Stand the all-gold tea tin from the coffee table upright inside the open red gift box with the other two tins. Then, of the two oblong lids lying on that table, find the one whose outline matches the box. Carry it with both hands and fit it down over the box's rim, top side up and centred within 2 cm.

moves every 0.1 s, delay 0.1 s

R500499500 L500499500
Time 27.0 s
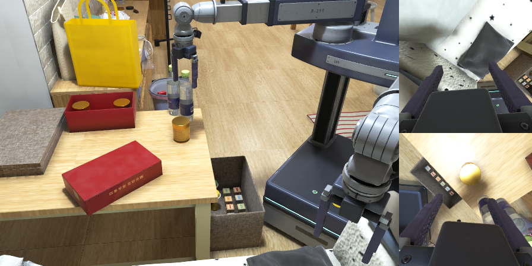C534 R486633524500600500424500565080e511570528 L563633347500600500424500565080e579570366

R500499500500501500500 L496499505500501500500
R500499500500502501500 L490499513500504500500
R499499500499503501500 L482499522500507500500
R498499499499505502500 L474499530500509500497
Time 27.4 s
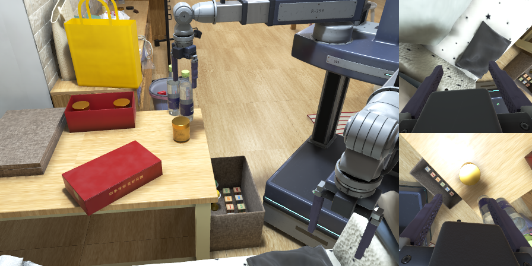C534 R486633524499600500425499567080e511570528 L560633350500600500427500568080e577570368

R498499499499506502500 L468499537500510500500
R498499499499507502500 L466499540500511500500
R497499500499507502500 L464499542500512501500
R497499500499507502500 L464499542500512501497
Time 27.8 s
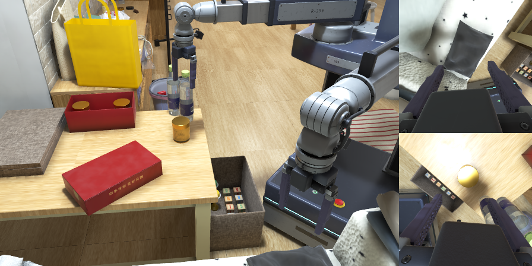C534 R485633524497600499432499573080e512570528 L546633366500600500438500578077e566570381

R498498500499507502500 L464499542500512500500
R498498500499506502500 L464499541500512500500
R498498499499506502500 L464499542501513500500
R498499499499507502500 L464499543501513500500
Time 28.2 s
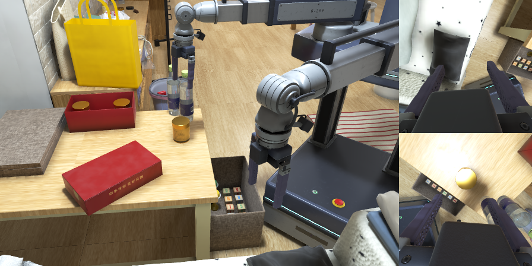C534 R484633524494600498439498579080e513570528 L531633384500600500453500588074e553570397

R498499499499507502500 L464499542500512501500
R498498500498507502500 L464499542500512501496
R498498500498507502500 L464499542500512500500
R497498499499507502500 L464499542501512500495
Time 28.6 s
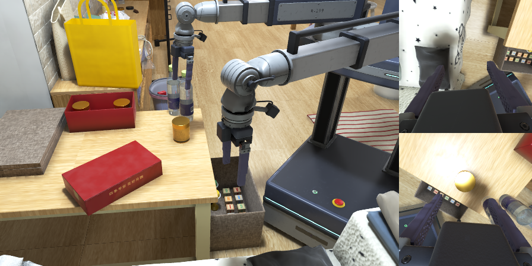C534 R483633524490599496448498585080e513570529 L516633402500600500470500595074e540570412

R497498499499507502500 L464499541501512500500
R498498499498506502500 L464499541500512501500
R498498499498506502500 L464499542500512501500
R498498499498507502500 L464499542500512500497
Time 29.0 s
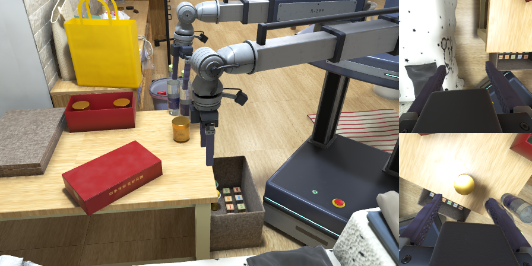C534 R481633523487599495457499590080e514570529 L500633421500600500487500599069e526570427

R498498499499507502500 L467499538500511500500
R498498500499505502500 L472499533500510500500
R499498500499504502500 L479499525501508501500
R500498500499503501500 L485499518501505501500
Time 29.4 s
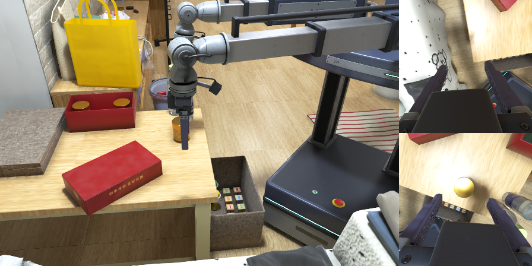C534 R480632523484599495465499594080e515570529 L487633436500600500503500600066e512570442

L492499510500503500500
L497499505500501500500
hold
hold
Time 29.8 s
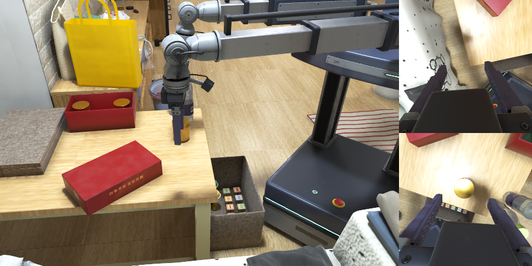C534 R480632523484598494467500594080e515570530 L484633440500600500507500600066e508570446

hold
hold
hold
R501498499
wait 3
R501500500 L501501499
R501505500e501507500 L501506499e500507500
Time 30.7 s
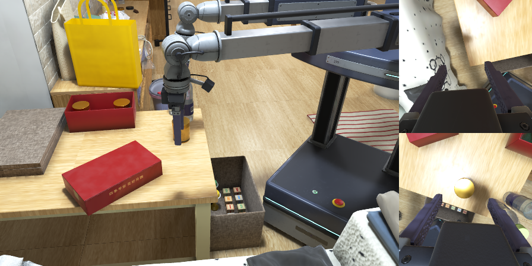C534 R480632523484598494467500594080e515570530 L484633440500600500507500600066e509570446

R501512500e501514500 L500512500e500514500
R501519499e500519500 L500519500e499519500
R501525499e499522500 L501525500e500522500
R501528500e498523499 L501528500e500523500
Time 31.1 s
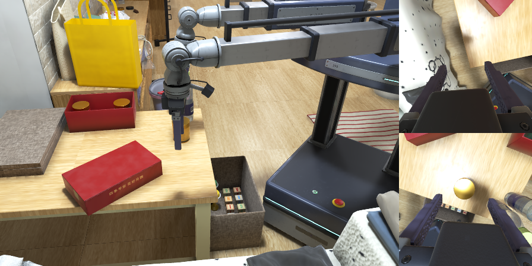C534 R480637523484599494467500594080e515576530 L484638440500600500507500600066e508576446

R501528500e498523500 L501528500e500523500
R500528500e499523500 L500529500e500523500
R500527499e500523500 L501527499e500523500
R501527500e500522500 L501527499e500522500
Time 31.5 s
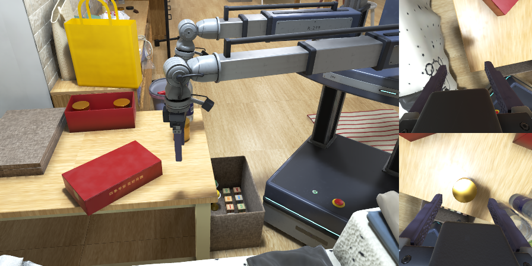C534 R480648523485599495467500594080e515586529 L484648440500600500507500600066e508586446

R501527500e501523500 L501528500e500523500
R501527500e500522500 L500528500e500522500
R500527499e500522500 L500527500e500522500
R501527499e500523500 L501527500e500523500
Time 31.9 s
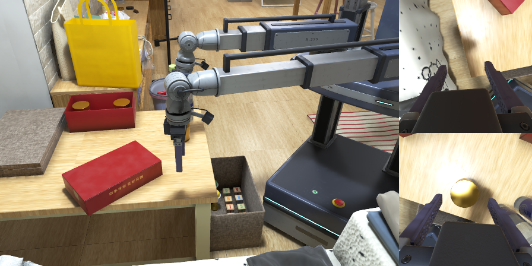C534 R480658523485599495467500594080e515596530 L484658440500600500507500600066e508596446

R501524500e501522501 L501525500e500522500
R501518500e503520501 L501519500e500520500
R500510500e502512501 L500510499e500512500
hold
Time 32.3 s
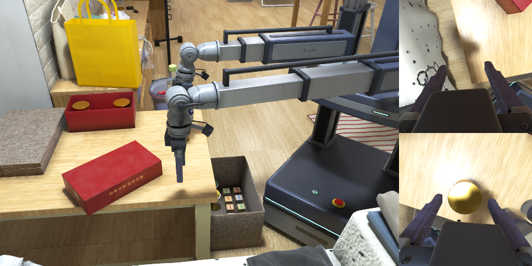C534 R480667523484599494467500594080e515605530 L484668440500600500507500600066e508605446

L501498500
L501498500
hold
hold
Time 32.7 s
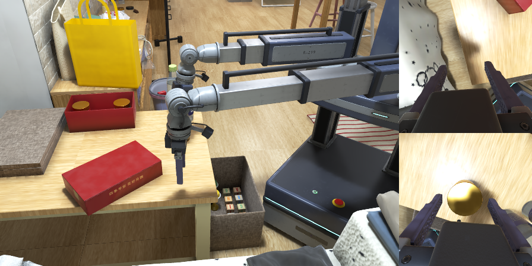C534 R480668523484599494467500594080e515606530 L484669440500600500507500600066e508606446

R501501500 L501502500
R501508500e501510500 L501508500e500510500
R501517499e500517500 L501517500e500517500
R501524499e499522500 L500524500e500522500
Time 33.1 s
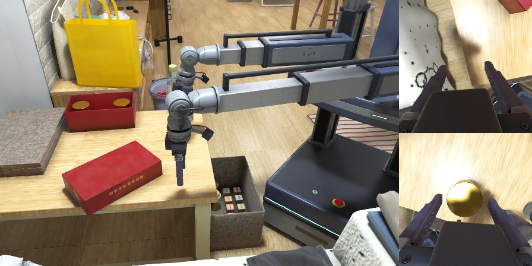C534 R480670523484599494467500594080e515608530 L484671440500600500507500600066e509608446

R500527500e498523500 L500527500e500523500
R500526500e499523500 L500527500e500523500
R501523500e501522500 L501523499e500522500
R501516500e502518501 L501517499e500518500
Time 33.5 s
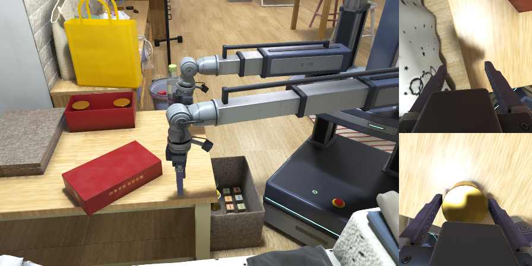C534 R480681523484599495467500594080e515617530 L484682440500600500507500600066e508617446

hold
hold
hold
hold
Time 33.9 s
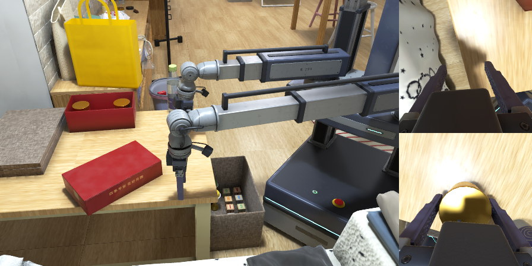C534 R480684523484598494467500594080e515622530 L484685440500600500507500600066e508622446

R501499499500500500495
hold
hold
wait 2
R500499500500500500495
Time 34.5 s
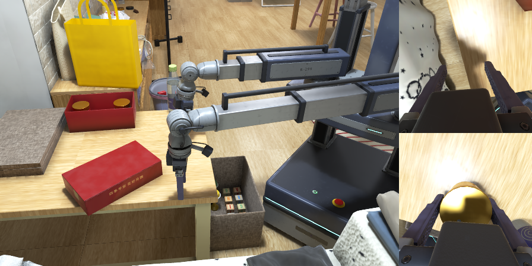C534 R480684523484599494467500594075e515622530 L484685440500600500507500600066e508622446

hold
R500499500500500501495
hold
hold
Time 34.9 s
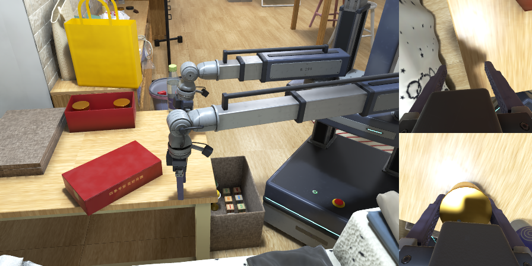C534 R480684523483598494467500594070e515622530 L484685440500600500507500600066e508622446

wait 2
R501497500 L500497500
R501493500e500494500 L500493500e500494500
R501486500e500487500 L501486500e500487500
R501478500e500481500 L501478500e500481500
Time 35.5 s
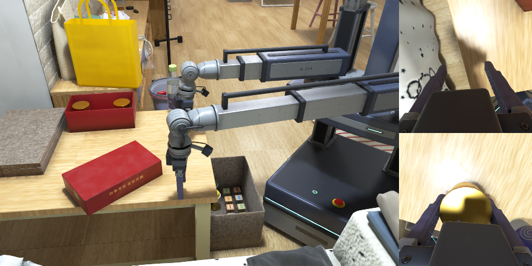C534 R480683523483598494467500594069e516621530 L484684440500600500507500600066e508621446

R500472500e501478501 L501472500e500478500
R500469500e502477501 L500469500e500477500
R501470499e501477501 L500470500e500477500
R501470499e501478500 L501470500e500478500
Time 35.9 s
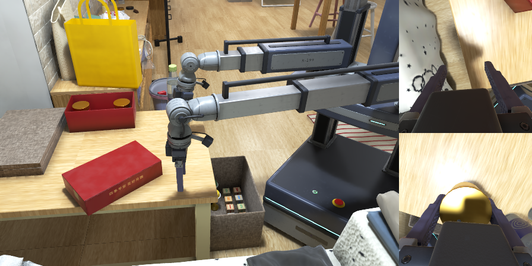C534 R480674523482598494467500594069e516612530 L484675440500600500507500600066e508612446

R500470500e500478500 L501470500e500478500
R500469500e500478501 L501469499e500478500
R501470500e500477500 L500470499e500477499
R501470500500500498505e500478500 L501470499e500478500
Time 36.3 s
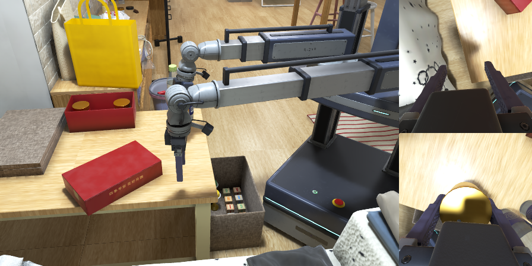C534 R480664523482598494467500594068e516602530 L484665440500600500507500600066e509602446

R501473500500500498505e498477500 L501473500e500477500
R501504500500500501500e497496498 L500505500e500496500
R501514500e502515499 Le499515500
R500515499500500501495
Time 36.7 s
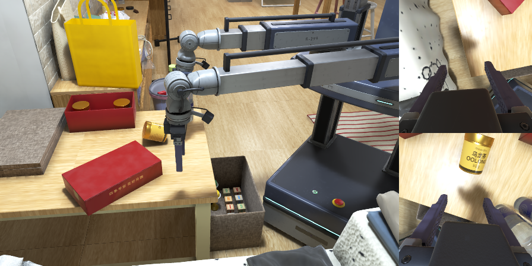C534 R480656523483598494467500594060e516594530 L484657440500600500507500600066e508594446

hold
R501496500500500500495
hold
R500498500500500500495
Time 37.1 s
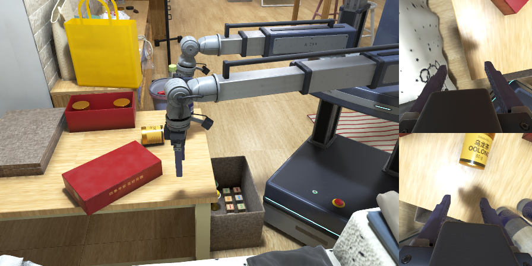C534 R480660523482598494467500594050e516599530 L484661440500600500507500600066e508599446

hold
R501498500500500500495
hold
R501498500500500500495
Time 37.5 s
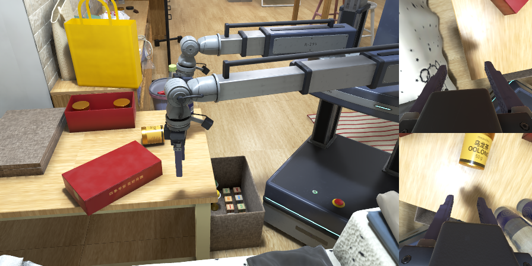C534 R480660523482598494467500594040e516599530 L484661440500600500507500600066e508599446

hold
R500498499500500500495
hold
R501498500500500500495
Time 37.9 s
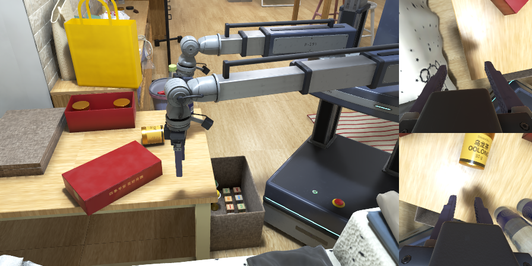C534 R480660523482598494467500594030e516599530 L484661440500600500507500600066e508599446

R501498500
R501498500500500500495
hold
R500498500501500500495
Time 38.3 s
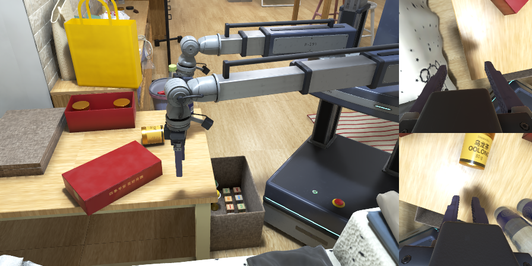C534 R480660523483598494467500594020e516599530 L484661440500600500507500600066e508599446

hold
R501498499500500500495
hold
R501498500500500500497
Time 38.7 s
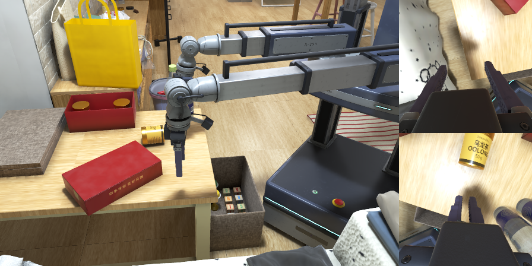C534 R480660523483598494467500594010e516599530 L484661440500600500507500600066e508599446

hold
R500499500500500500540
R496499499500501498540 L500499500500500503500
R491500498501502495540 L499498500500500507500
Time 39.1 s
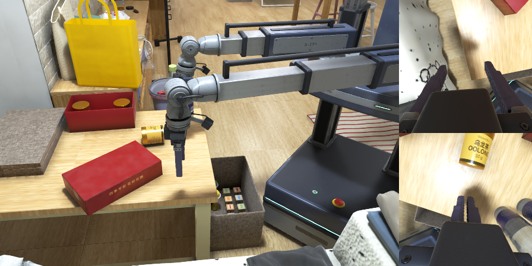C534 R480660523483598494467500594004e516599530 L484661440500600500507500600066e508599446

R485501496502502491540 L499497499501500510500
R481501495503503489540 L498496499501500513500
R478500495503504487540 L497494500501500515500
R477499495503504486540 L497491501501500516500
